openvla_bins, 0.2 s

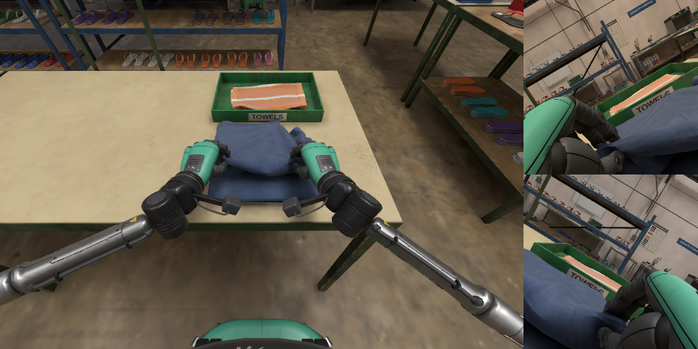R 87 -28 557, -23 6 97, -9 -100 4, 3, tips 17 43 122, 22 62 126, 5 60 126, -13 55 122, -28 55 109. L -93 -30 551, 21 5 98, -4 100 -4, 1, tips 19 -44 121, 23 -62 126, 4 -60 126, -12 -54 120, -27 -54 109. Base. Head 0 46. Camera 500, 0 -63 -78

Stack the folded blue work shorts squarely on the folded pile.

128 135 127 131 128 128 0 128 128 128 128 128 128 128 128 128 128 128 128 128 128 128 128 135 128 130 128 128 0 128 128 128 128 128 128 128 128 128 128 128 128 128 128 128 128 128 128 128 128
